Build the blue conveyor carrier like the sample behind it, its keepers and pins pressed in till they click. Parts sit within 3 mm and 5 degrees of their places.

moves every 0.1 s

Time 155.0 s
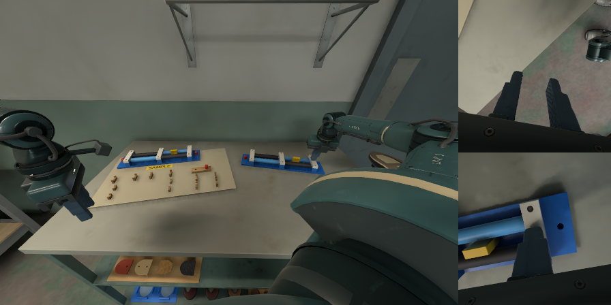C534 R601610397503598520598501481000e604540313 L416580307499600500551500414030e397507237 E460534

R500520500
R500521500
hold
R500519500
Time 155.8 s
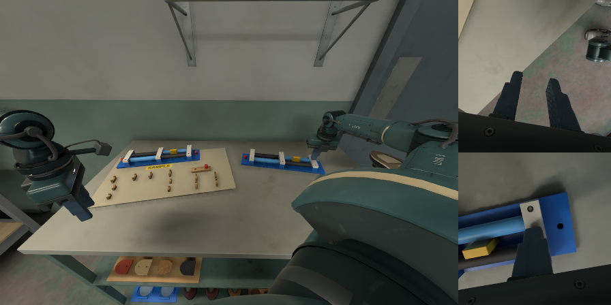C534 R600608396503598519598500482000e604540312 L416580306499600500551500414030e396507236 E460534

R500483500
R500487500
R500494500
hold
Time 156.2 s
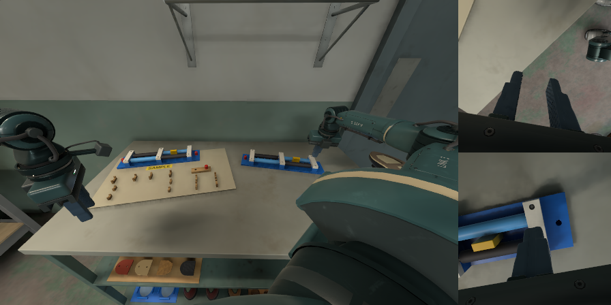C534 R600604396503598519598501482000e605541311 L416581306499600500551500414030e396507236 E460534

hold
hold
R500500500500500500534
hold
hold
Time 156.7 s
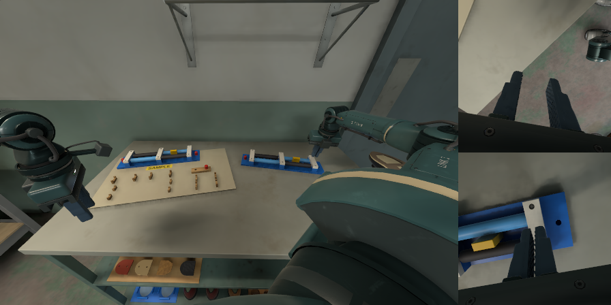C534 R600604396503598519598501482008e605541311 L416581306499600500551500414030e396507236 E460534

hold
hold
hold
hold
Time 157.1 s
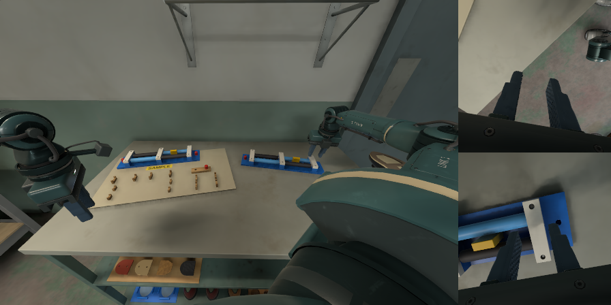C534 R600604396503598519598501482034e605541311 L416581306499600500551500414030e396507236 E460534

hold
R500503500
R500507498
R500512497501500499500
R500516497
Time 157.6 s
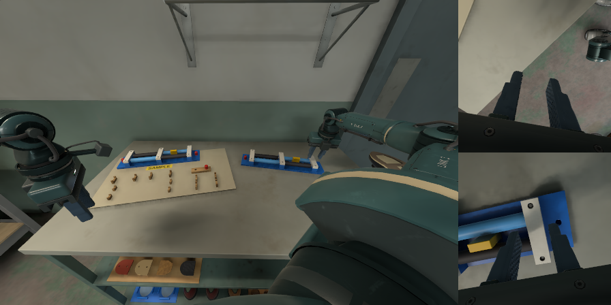C534 R600607395504598519598500482034e605541310 L416581306499600500551500414030e396507236 E460534

R500516497
R500513498
R500507500
hold
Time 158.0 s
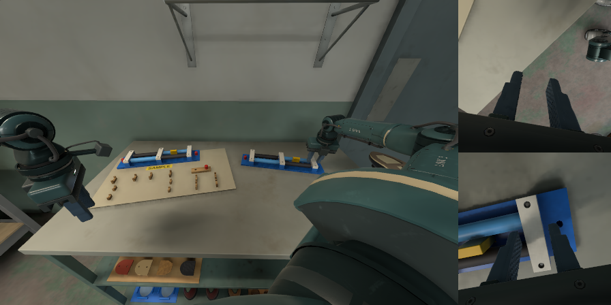C534 R600612395504598520598500482034e605541311 L416581306499600500551500414030e396507236 E460534

hold
hold
R499500500501500500466
hold
R500500499500500500500
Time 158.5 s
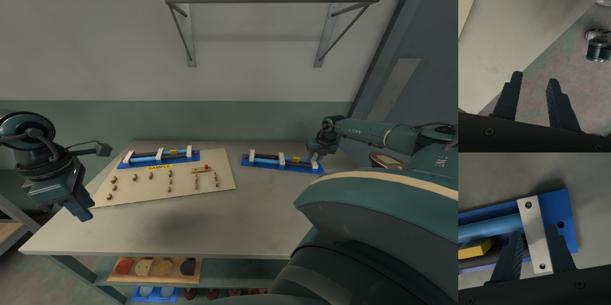C534 R600612395504598521598500482025e605541310 L416581306499600500551500414030e396507236 E460534

hold
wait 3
R499498500
R499497500
R499496500
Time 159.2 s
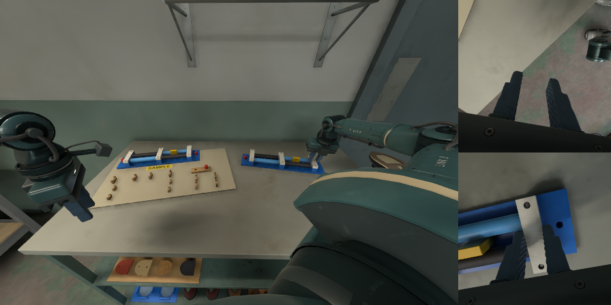C534 R600612395504598521598500481021e605541310 L416581306499600500551500414030e396507236 E460534

hold
hold
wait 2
R499499500
R499500500
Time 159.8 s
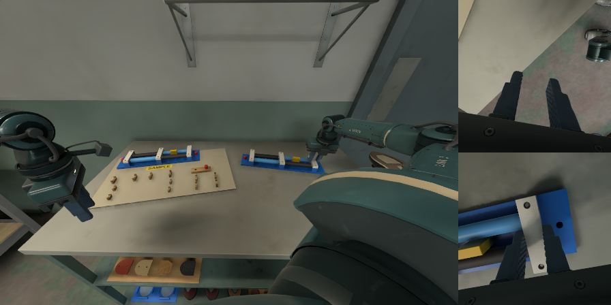C534 R600612395504598521598500482021e605541310 L416581306499600500551500414030e396507236 E460534

R499500499500500501511
R500499499
hold
hold
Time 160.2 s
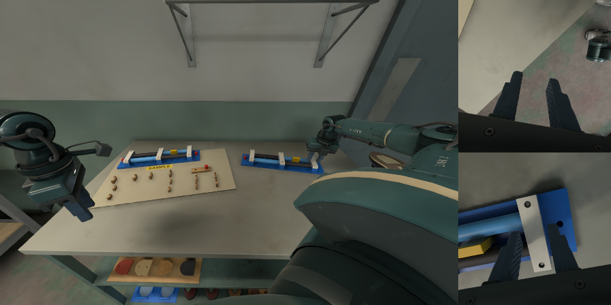C534 R600612395503598521598500482032e605541310 L416581306499600500551500414030e396507236 E460534

R500500500
R499495500
R498489500
R491484499499502500500
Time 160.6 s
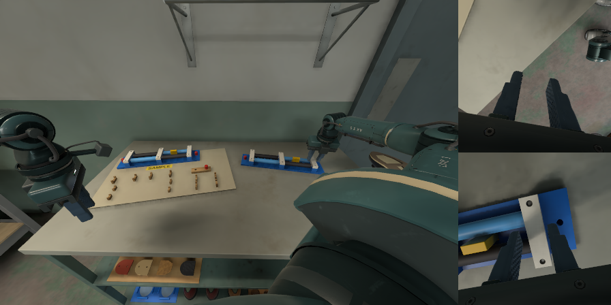C534 R600609395504598521598500481032e605541310 L416581306499600500551500414030e396507236 E460534

R480481499499505500500
R465484498498509500500
R454490497498512500500
R447496497497514501500
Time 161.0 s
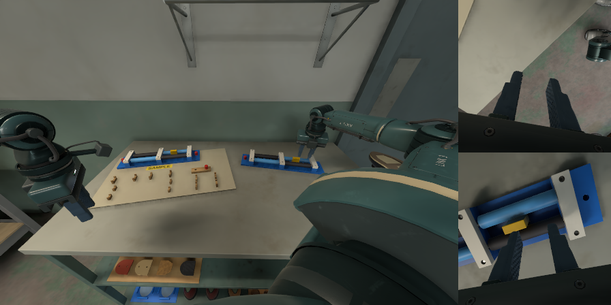C534 R584603394506598517595500468032e604540312 L416581306499600500551500414030e396507236 E460534

R443499496497515501500
R441500496497515501500
R441500496497515502500
R442500496497515502500
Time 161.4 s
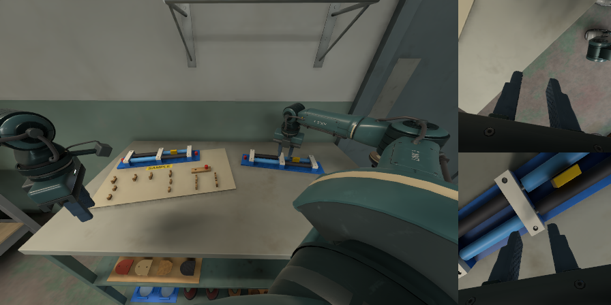C534 R560603392507599512586500448032e597542321 L416581306499600500551500414030e396507236 E460534

R441501496497516502500
R441501496498516502500e471503525 Le500500500
R441500497498515502500
R441498497498515502500
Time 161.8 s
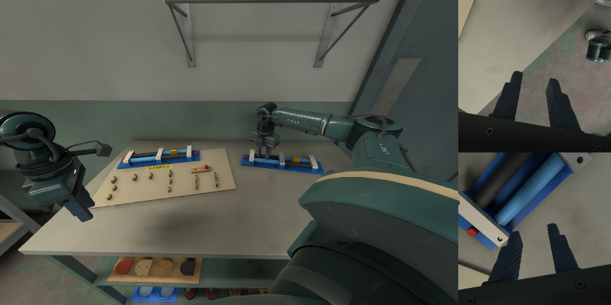C534 R536603391507599508572500431032e586544331 L416581306499600500551500414030e396507236 E460534

R441500496497515502500
R441501497498515502500
R441500497498516503500
R440500496498516503500
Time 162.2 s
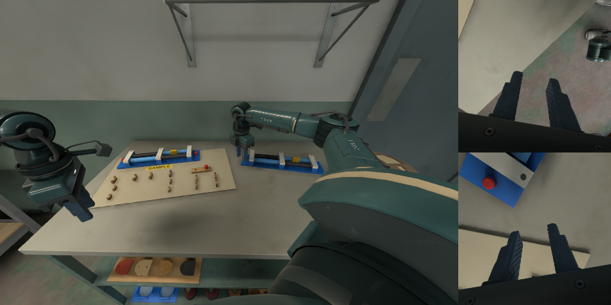C534 R511602390505600503555500417032e569546340 L416581306499600500551500414030e396507236 E460534

R441500496498515503500
R441500497499515502500
R442500497499515502500
R446499497499514503500
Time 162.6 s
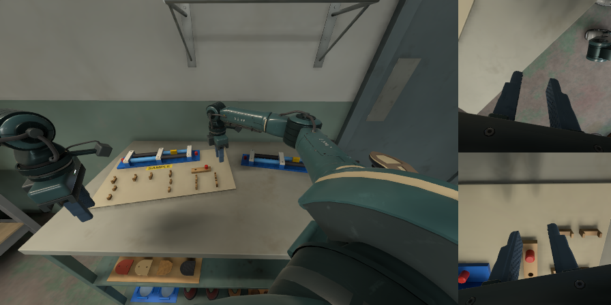C534 R487602389503600500536499407032e550548345 L416581306499600500551500414030e396507236 E460534

R454500498500512503500
R467500499500508502500
R480500499500505501500
R491499500
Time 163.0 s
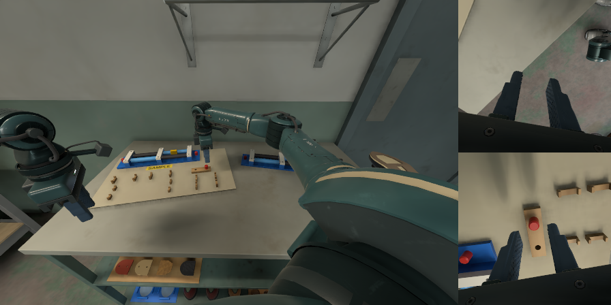C534 R474602388500600500525500403032e537548346 L416581306499600500551500414030e396507236 E460534

R497500500
hold
hold
R500504501
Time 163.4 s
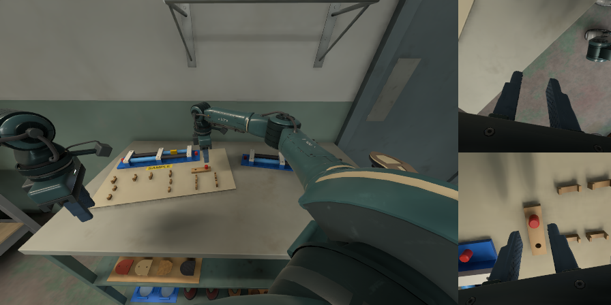C534 R474602388500600500526500403032e537548346 L416581306499600500551500414030e396507236 E460534

R499509501
R499517500
R499522500
R499523500
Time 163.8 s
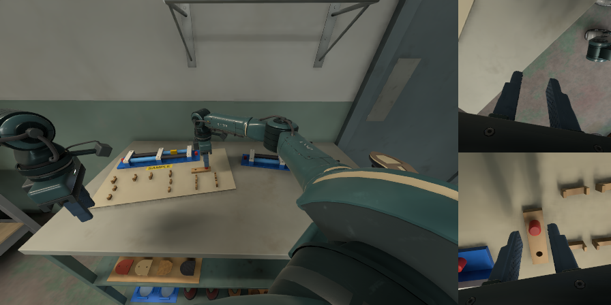C534 R473609388500600500526500403032e536551346 L416581306499600500551500414030e396507236 E460534

R498520501
R499514500
R499508500
R500503500
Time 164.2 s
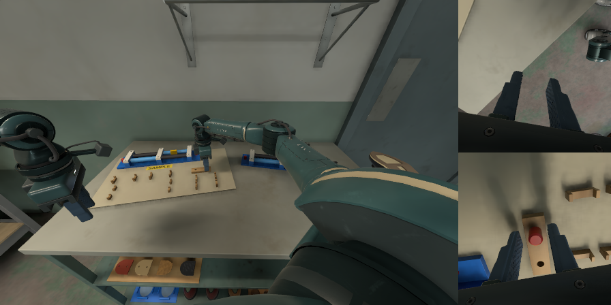C534 R473615389500600500526500403032e535553345 L416581306499600500551500414030e396507236 E460534

hold
hold
R500500500500500500468
hold
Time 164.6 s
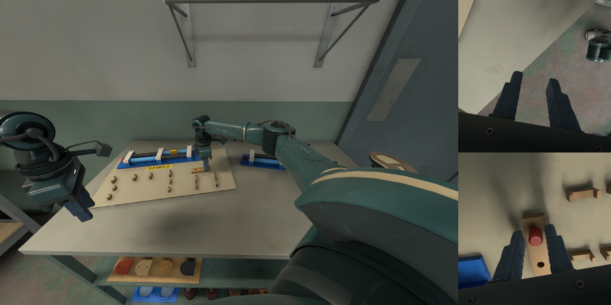C534 R473615389500600500526500403021e535554345 L416581306499600500551500414030e396507236 E460534

hold
hold
hold
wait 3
R500497500
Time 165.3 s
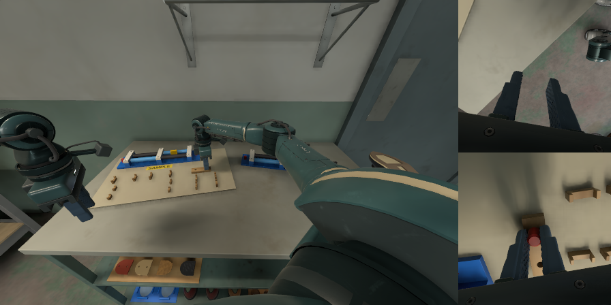C534 R473615388500600500526500403015e535554345 L416581306499600500551500414030e396507236 E460534

R500493500
R501487500
R502481500
R509475501500501500500
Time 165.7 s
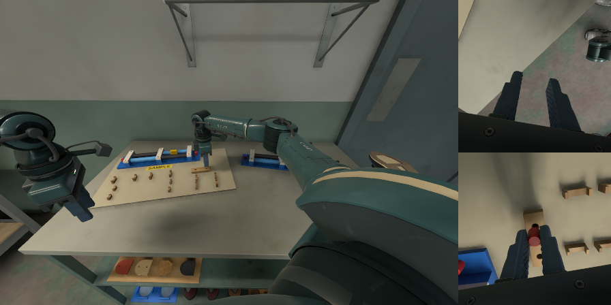C534 R474608388500600500526500403015e536552345 L416581306499600500551500414030e396507236 E460534

R519474501500502500500
R533478502500504500500
R544484502500505500500
R552492502499505500500e545492496
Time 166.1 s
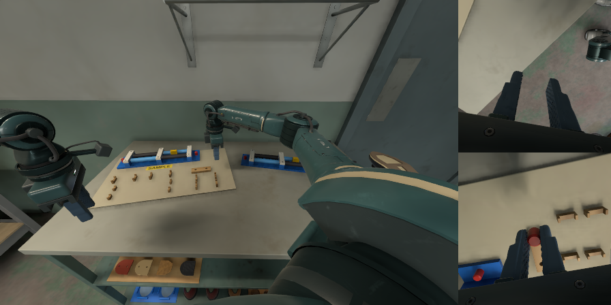C534 R488600389500600500520501402015e548548346 L416581306499600500551500414030e396507236 E460534

R557497502499505500500
R559499502500505500500
R559500503500506499500
R559500503500506499500
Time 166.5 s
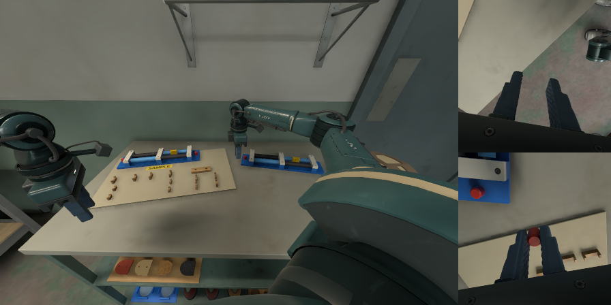C534 R513600390500600500512500401015e567546341 L416581306499600500551500414030e396507236 E460534

R559500502500505499500
R559500502500505500500
R559500502500505500500
R559499503500505500500
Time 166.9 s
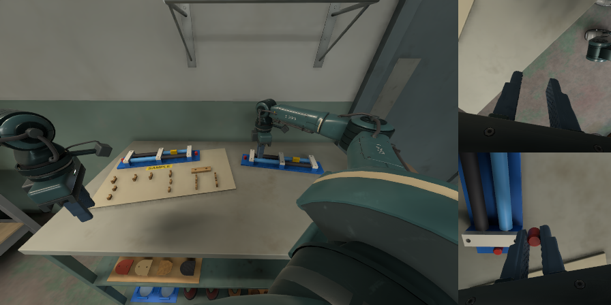C534 R537600391500600500505500400015e583545333 L416581306499600500551500414030e396507236 E460534

R558499503500505500500
R558499503500506499500
R559500502500506499500
R559500503500506500500
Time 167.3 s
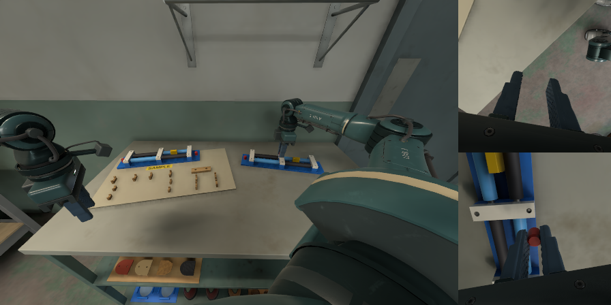C534 R562600391500600500497500400015e594543325 L416581306499600500551500414030e396507236 E460534

R559500503500505500500
R559500503500505499500
R559500502500505499500
R557503502500506500500
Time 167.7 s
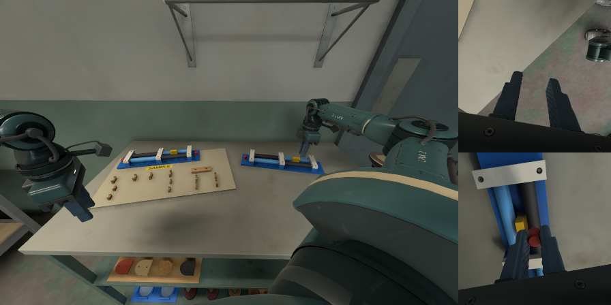C534 R586600392500600499489499401015e599542319 L416581306499600500551500414030e396507236 E460534

R555507502500506500500
R549513502501505499500
R541516502501504499500
R528514502
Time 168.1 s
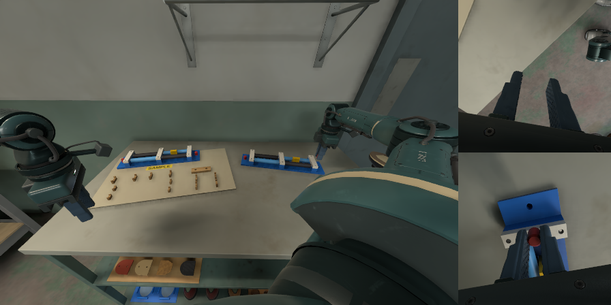C534 R605606393500600500482500402015e600542318 L416581306499600500551500414030e396507236 E460534

R516511501500502500500
R506506500
R502502500
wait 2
R500503500
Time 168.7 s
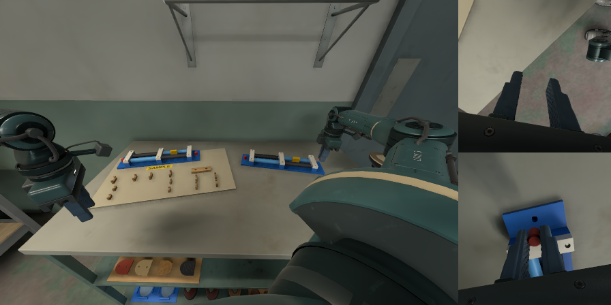C534 R608608393500600500481500402015e599542319 L416581306499600500551500414030e396507236 E460534

R500507500
R501512500
R501515500500500501500
R501514500
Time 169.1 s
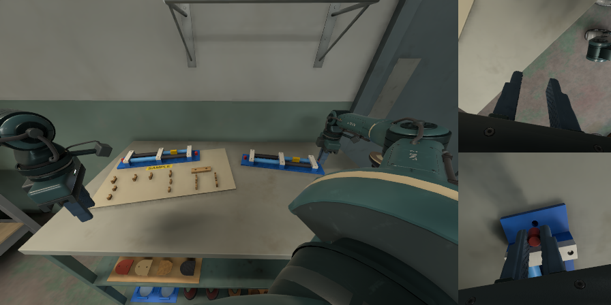C534 R608612393499600500481500402015e598543320 L416581306499600500551500414030e396507236 E460534

R501513500
R500512500
R500512500
R501512499
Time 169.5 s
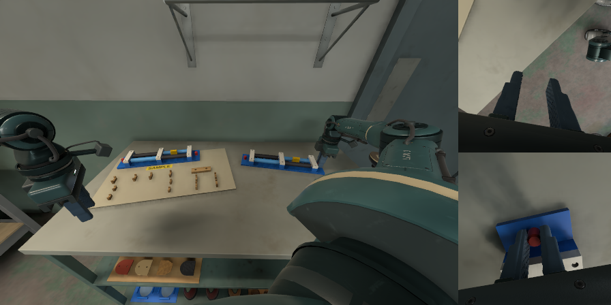C534 R608617393499600500481500402015e597544321 L416581307499600500551500414030e396507236 E460534

R501515499
R500515499
R500514499
hold
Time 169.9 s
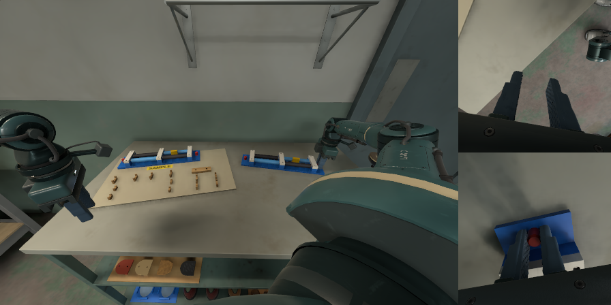C534 R609619394499600501481501402015e597544322 L416581307500600500551500414030e397507237 E460534

hold
R500511499
R501508500
R501504500
R501499500
